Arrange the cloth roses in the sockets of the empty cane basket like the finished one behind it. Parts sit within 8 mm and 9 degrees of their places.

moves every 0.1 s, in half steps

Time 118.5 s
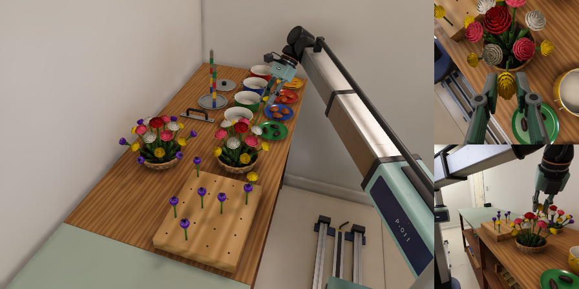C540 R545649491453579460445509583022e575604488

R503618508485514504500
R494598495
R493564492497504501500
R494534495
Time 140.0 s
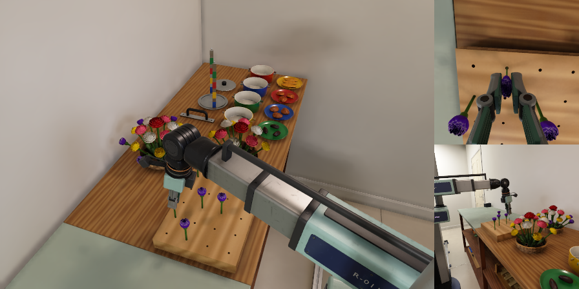C540 R471674396483598504523500597011e500619378

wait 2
R500500500500500500496
hold
R500500500500500500493
R500500500500500500504
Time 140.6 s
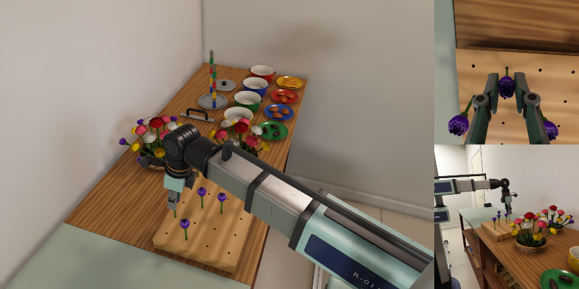C540 R471674396483598504523500597020e500619378

hold
hold
hold
hold
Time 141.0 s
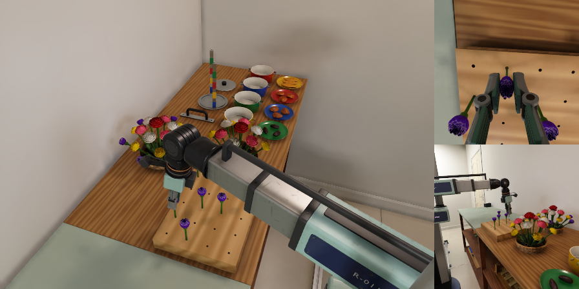C540 R471674396483598504523500597016e500619378

R500500500500500500508
R500500500500500500490
R500500500500500500492
R500500500500500500509
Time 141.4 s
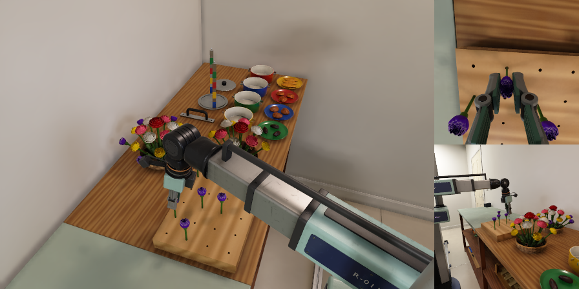C540 R471674396483598504523500597015e500619378

hold
hold
hold
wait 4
R500478500
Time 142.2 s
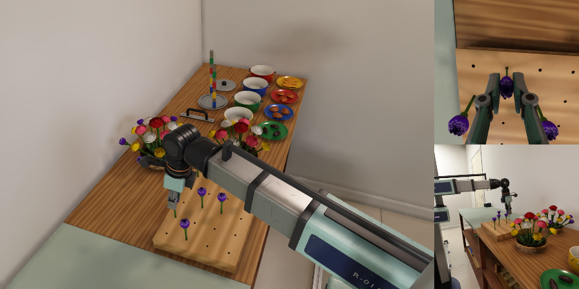C540 R471674396483598504523500597016e500619378

R500454500
R502424501
R506408505
R521418517509500495500
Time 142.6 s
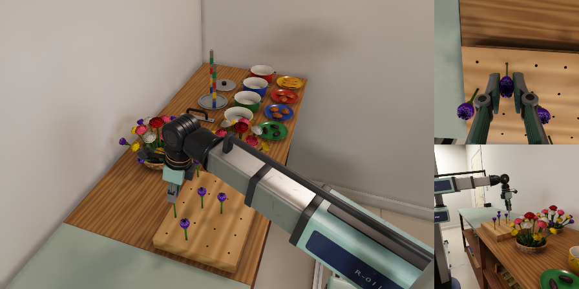C540 R471665396483598504523500597016e500611378

R538438532519500494500
R557468548532500489500
R568488558540500486500
R576504564545500484500
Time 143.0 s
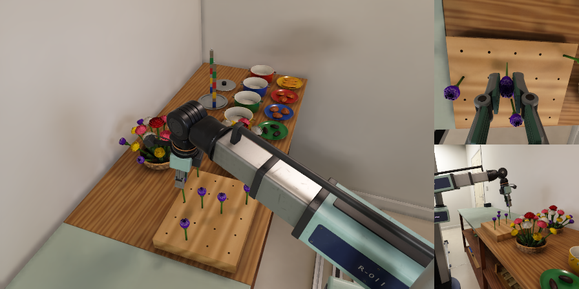C540 R478657402487598517523486596016e504605377

R577512567548500484500
R577518567549500482500
R575520566549500482500
R574522567549500482500
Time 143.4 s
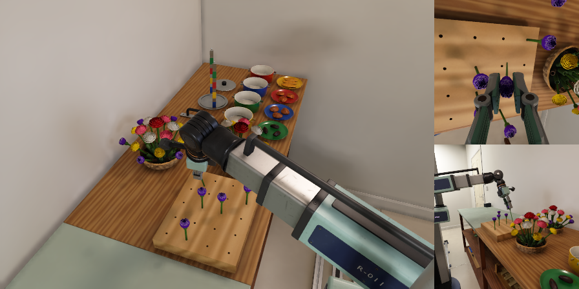C540 R490659412496591541520461590016e511611373

R572524567549500482500
R569528569549500482500
R565530567548500484500
R555534565538500485500
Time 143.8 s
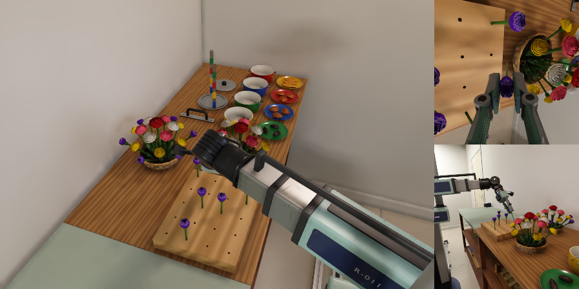C540 R501663423504578563516437576016e517621371

R543536557528500489500
R527528540
R514518522
hold
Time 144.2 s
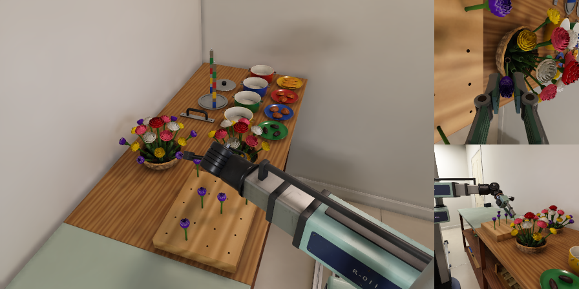C540 R506668430507569572512428568016e520628373

R501502503
hold
hold
R504510511
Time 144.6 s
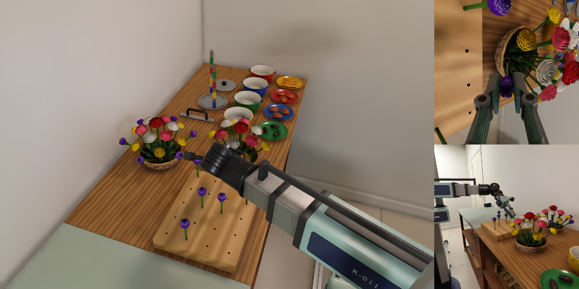C540 R507668431508569572512428568016e520629373

R508520520
R511526528
R512528530
R510528529
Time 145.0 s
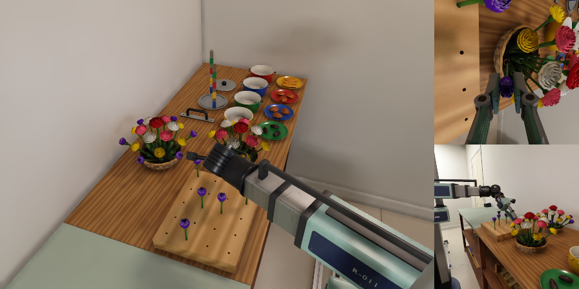C540 R508672435508569572512428568016e521631376

R510528529
R509526527
R510524525
R507516517
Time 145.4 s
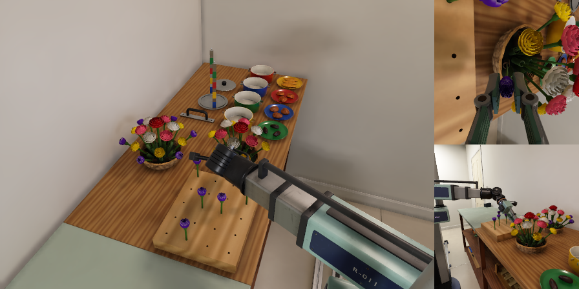C540 R510676439508569572512428568016e522635380

hold
hold
hold
R500502500500500500521
hold
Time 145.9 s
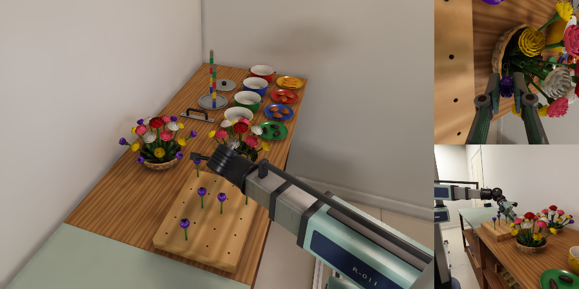C540 R510677440508569572512428568016e523636381

R500500500
hold
hold
R500500500
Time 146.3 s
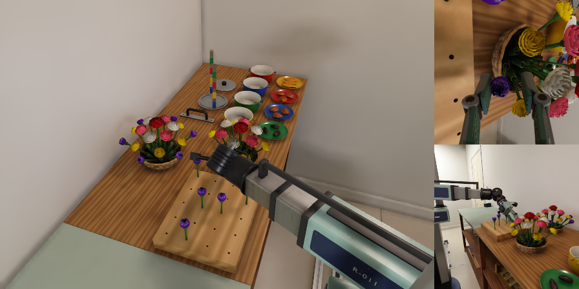C540 R510677440508569572512428568037e523636381

R499498497
R493484483
R487466463499500502500
R474450434488500507500
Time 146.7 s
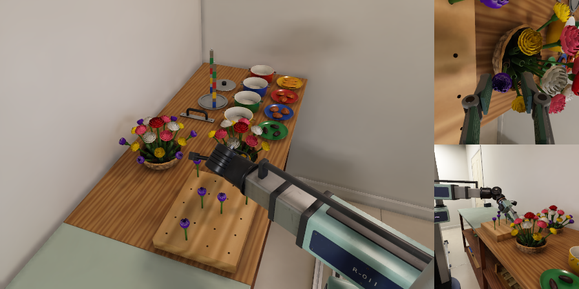C540 R509674437507570571513428568037e522634379

R464442409476498513500
R457442392464498518500
R453446383458496522500
R449454377455496524500
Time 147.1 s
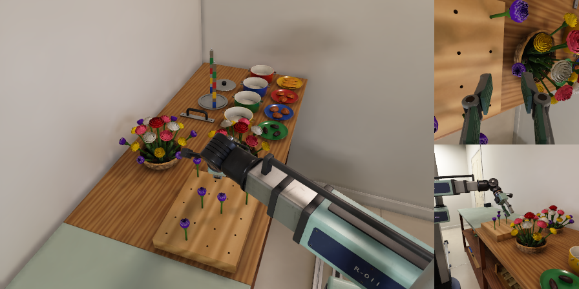C540 R503665421500581558518443580037e521622371

R445462375452496525500
R440472373452496525500
R437482373452496525500
R434492372452496525500
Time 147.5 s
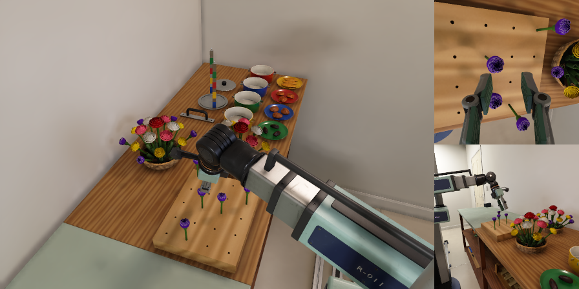C540 R494661401487592537522467592037e520612365

R434502372450496525500
R434514376453496524500
R438526385455496523500
R452544412467498517500
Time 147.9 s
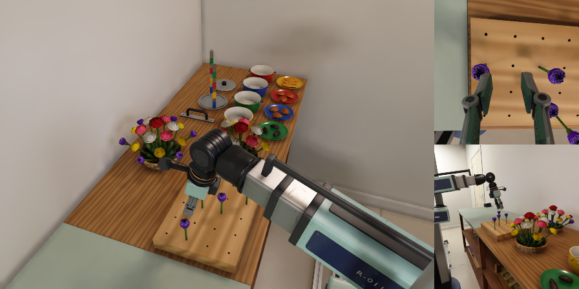C540 R484663383475596514523492597037e518611360

R467558439479498512500
R481562466488500505500
R492556485
R497538496
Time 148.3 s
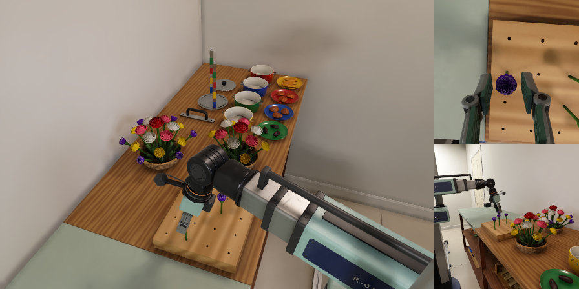C540 R481672377472596507523500597037e517619358

R500520500
R500508500
hold
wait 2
R500500500500500500478
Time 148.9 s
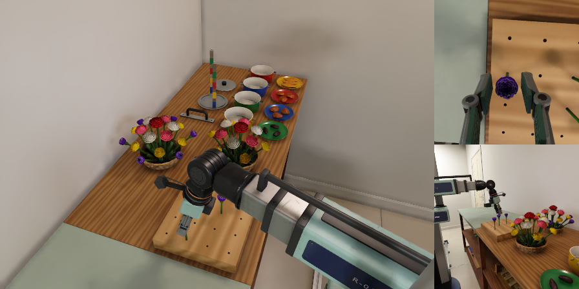C540 R481674377472596507523500597037e517621358

hold
hold
hold
hold
